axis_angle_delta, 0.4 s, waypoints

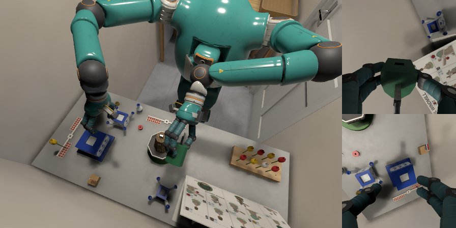R 578 -289 260, 21 -15 -97, 94 -25 24, 61, tips 0 -40 146, 12 39 147, -12 39 147. L 598 14 330, 88 1 -47, -39 56 -73, 43, tips 0 30 145, 12 -31 146, -12 -28 146. Base. Camera 737 25 832, -44 -13 -89, -34 94 3

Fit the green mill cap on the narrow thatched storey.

right position: -0.1 0.0 0.0; gripper: 6.2; thumb: 0.0 0.0 0.0; index: 0.0 0.0 0.0; middle: 0.0 0.1 0.0
left position: -3.9 -4.8 0.1; rotation: 0.83 -0.44 -0.34 26.7; gripper: 2.8; thumb: 0.0 -2.2 -0.7; index: 0.0 1.7 -0.5; middle: 0.0 1.7 -0.5
base: 0.0 0.0 0.0
